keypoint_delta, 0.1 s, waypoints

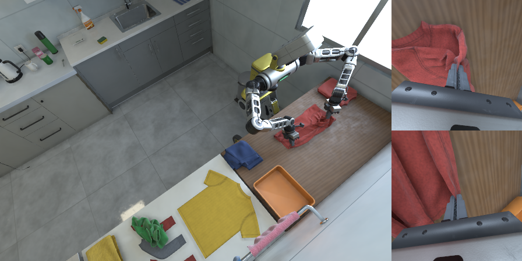R 516 1304 602, 27 88 -40, 36 -48 -80, 3. L 793 1259 782, 2 97 -24, 4 -24 -97, 4. Base. Camera 1345, -12 86 50, 99 14 0

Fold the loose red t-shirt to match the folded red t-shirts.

R492507514510489484506491492 L494517538476493481488499487 B501500500
